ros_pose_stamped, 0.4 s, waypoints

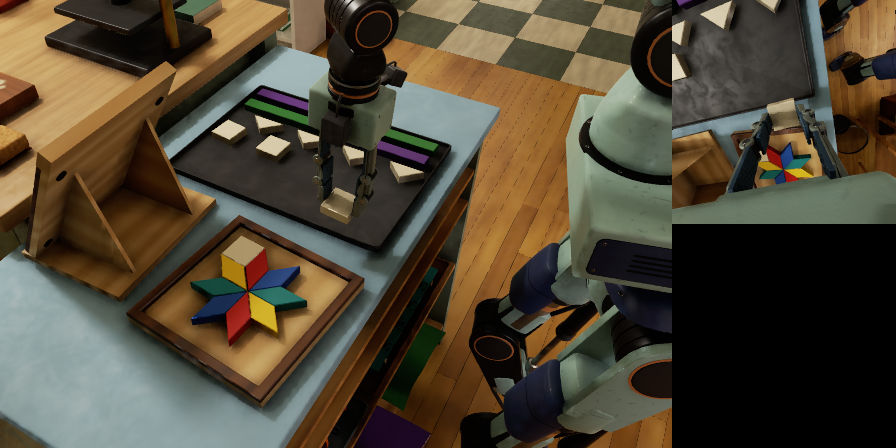R 400 24 99, 8 -4 -100, -96 27 -8, 44. Base. Camera 253 678 689, 17 -70 -70, -97 -23 0
pose: {position: {x: 0.3997, y: 0.0242, z: 0.0987}, orientation: {x: -0.604, y: 0.796, z: -0.037, w: 0.019}}
gripper: {position: 0.0443}
base: {forward: 0.0000, left: 0.0000, turn_left: 0.000}

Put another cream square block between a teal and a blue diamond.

pose: {position: {x: 0.4129, y: 0.1218, z: 0.0900}, orientation: {x: -0.577, y: 0.814, z: -0.057, w: 0.038}}
gripper: {position: 0.0396}
